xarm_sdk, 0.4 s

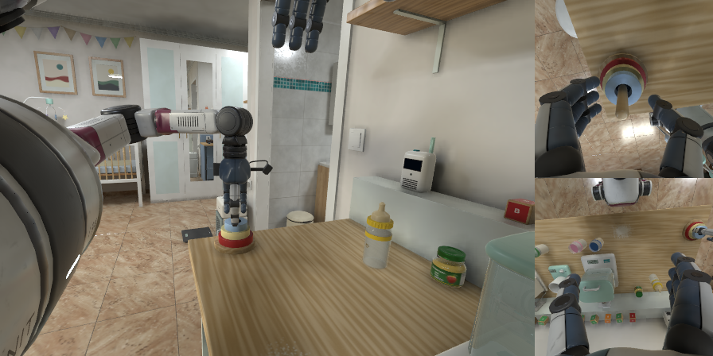R 460 -3 430, 0 0 -100, 0 100 0, 126, tips 0 -75 145, 23 74 147, 0 74 147, -23 74 147. L 465 377 91, 1 0 -100, -26 -96 0, 72, tips 0 46 145, 23 -42 146, 0 -44 147, -23 -41 146. Camera 302 -240 324, 37 91 -21, 93 -37 3
right.set_servo_cartesian([460.2, -2.9, 430.1, 180.0, 0.0, 180.0])
right.set_gripper_position(850)
right.move_thumb(0.0, -75.3, 145.1)
right.move_index(23.0, 73.6, 146.7)
right.move_middle(0.0, 73.6, 146.7)
right.move_ring(-23.0, 73.6, 146.7)
left.set_servo_cartesian([465.3, 376.8, 90.6, 179.8, -0.4, -15.3])
left.set_gripper_position(487)
left.move_thumb(0.0, 45.5, 144.5)
left.move_index(23.0, -41.9, 146.2)
left.move_middle(0.0, -44.4, 146.6)
left.move_ring(-23.0, -41.4, 146.2)

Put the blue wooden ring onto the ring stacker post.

right.set_servo_cartesian([460.3, -3.1, 430.1, 180.0, 0.0, 180.0])
left.set_servo_cartesian([423.8, 362.4, 165.2, 179.8, -0.3, -15.3])
left.set_gripper_position(499)
left.move_thumb(0.0, 46.9, 144.4)
left.move_index(23.0, -45.3, 146.9)
left.move_middle(0.0, -45.1, 146.7)
left.move_ring(-23.0, -44.8, 146.3)
